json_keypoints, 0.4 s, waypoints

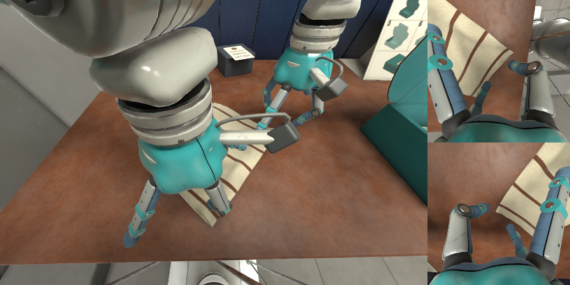R 386 -149 83, -4 -6 -100, 74 67 -7, 45, tips 0 -29 123, 96 0 109, 0 29 123, -96 0 108. L 228 23 84, -5 -6 -100, -74 -67 8, 45, tips 0 29 123, 96 0 108, 0 -29 123, -95 0 110. Base. Head 0 52. Camera 151 0 287, 61 0 -79, 0 -100 0
{"right": {"points": [391.2, -141.9, 203.0, 361.7, -171.3, 85.8, 410.0, -127.7, 80.9], "thumb": [0.0, -29.2, 123.0], "index": [95.6, 0.0, 109.2], "middle": [0.0, 29.5, 122.9], "ring": [-96.2, 0.0, 108.3]}, "left": {"points": [234.2, 29.7, 203.5, 203.7, 1.0, 86.4, 251.8, 44.9, 81.4], "thumb": [0.0, 29.5, 123.3], "index": [96.0, 0.0, 108.4], "middle": [0.0, -29.2, 123.5], "ring": [-94.9, 0.0, 109.8]}, "base": [0.0, 0.0, 0.000], "head": [0.001, 0.908]}

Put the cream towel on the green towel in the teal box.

{"right": {"points": [379.7, -133.7, 215.9, 345.7, -145.1, 96.8, 408.8, -128.7, 95.1], "thumb": [0.0, -29.1, 123.0], "index": [95.7, 0.0, 109.3], "middle": [0.0, 29.6, 122.8], "ring": [-96.2, 0.0, 108.2]}, "left": {"points": [296.1, 73.6, 216.4, 260.3, 62.8, 97.7, 323.5, 79.6, 95.2], "thumb": [0.0, 29.7, 122.8], "index": [95.7, 0.0, 108.6], "middle": [0.0, -29.1, 123.5], "ring": [-96.9, 0.0, 107.8]}, "head": [0.001, 0.906]}
